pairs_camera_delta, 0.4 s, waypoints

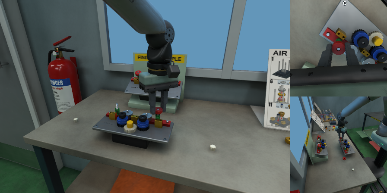R 41 40 518, 1 92 39, -91 17 -37, 27. Base. Camera 345, -1 -92 -39

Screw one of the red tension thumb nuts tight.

position x=+0 y=+0 z=+0 rotation rx=+0.1 ry=+1.3 rz=+0.5 grip=+15 | base forward=+0 left=+0 turn_left=+0.0
